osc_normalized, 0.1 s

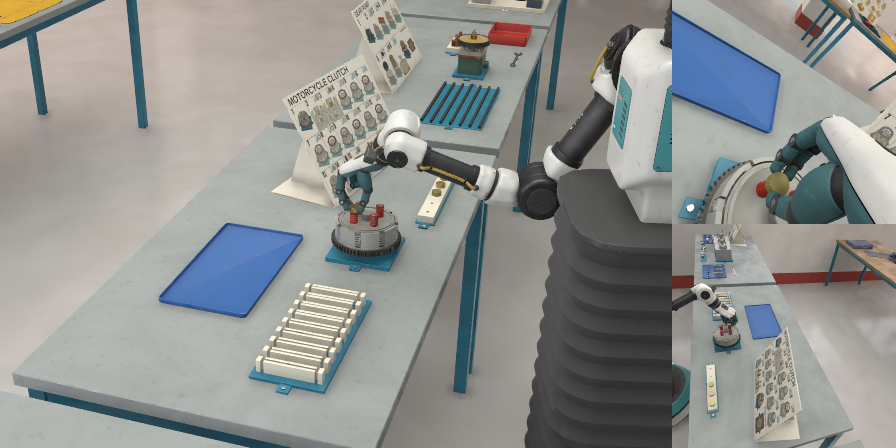R 545 -302 128, 0 1 -100, 88 -48 0, 17, tips 14 30 124, 24 61 125, 6 62 126, -10 41 58, -21 40 53. Base. Camera 482 1543 1054, 5 -88 -47, -100 -6 1

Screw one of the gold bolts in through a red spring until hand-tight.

[0.000, -0.003, 0.006, 0.000, -0.005, -0.316, 0.96, 0.000, 0.000, 0.000, 0.000, 0.000, 0.000, 0.000, 0.000, 0.000, 0.000, 0.000, 0.000, 0.000, 0.000, 0.000, 0.000, 0.000, 0.000]
